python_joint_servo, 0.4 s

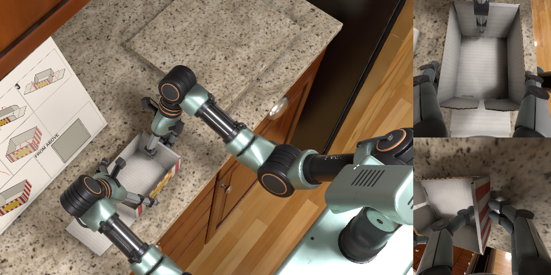R joints 34 -10 75 11 -108 98, 577 -87 946, -2 32 -95, 2 -95 -32, 21, tips 0 -19 145, 12 19 146, -12 19 147. L joints 29 -9 80 30 -102 14, 567 37 960, 3 -60 -80, -100 -4 -1, 126, tips 0 82 141, 12 -81 143, -12 -81 142. Torso joints 787. Base. Camera 86 456 2425, 25 -39 -89, -77 -63 6
right.servo_j([0.593, -0.177, 1.314, 0.190, -1.889, 1.706])
right.gripper.move(0.021)
right.move_thumb(0.000, -0.019, 0.145)
right.move_index(0.012, 0.019, 0.146)
right.move_middle(-0.012, 0.019, 0.147)
left.servo_j([0.507, -0.152, 1.395, 0.517, -1.788, 0.252])
left.gripper.move(0.126)
left.move_thumb(0.000, 0.082, 0.141)
left.move_index(0.012, -0.081, 0.143)
left.move_middle(-0.012, -0.081, 0.142)
torso.move(0.787)
base.move(0.000, 0.000, 0.000)

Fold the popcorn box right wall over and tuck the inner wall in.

right.servo_j([0.596, -0.225, 1.301, 0.048, -1.887, 1.681])
right.gripper.move(0.019)
right.move_thumb(0.000, -0.017, 0.145)
right.move_middle(-0.012, 0.019, 0.146)
left.servo_j([0.506, -0.149, 1.389, 0.522, -1.785, 0.253])
left.move_thumb(0.000, 0.081, 0.142)
left.move_index(0.012, -0.082, 0.143)
left.move_middle(-0.012, -0.078, 0.144)
